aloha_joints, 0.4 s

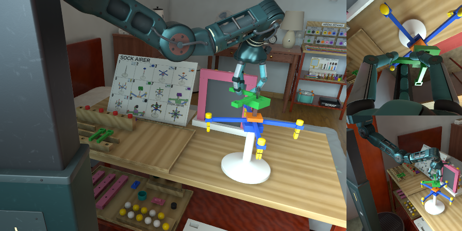R joints 74 53 59 40 -104 109, 297 -513 1060, -2 1 -100, -98 -18 2, 31, tips 0 -24 152, 20 11 152, -21 12 152. Torso joints 771. Base. Camera -529 -294 1340, 91 1 -42, 3 -100 3
[1.291, 0.924, 1.025, 0.702, -1.815, 1.896, 0.21, 0.000, -0.024, 0.152, 0.020, 0.011, 0.152, -0.021, 0.012, 0.152, 0.771, 0.000, 0.000, 0.000]

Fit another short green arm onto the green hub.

[1.214, 0.920, 1.183, 0.717, -1.895, 2.042, 0.22, 0.000, -0.024, 0.152, 0.021, 0.013, 0.153, -0.022, 0.012, 0.153, 0.771, 0.000, 0.000, 0.000]
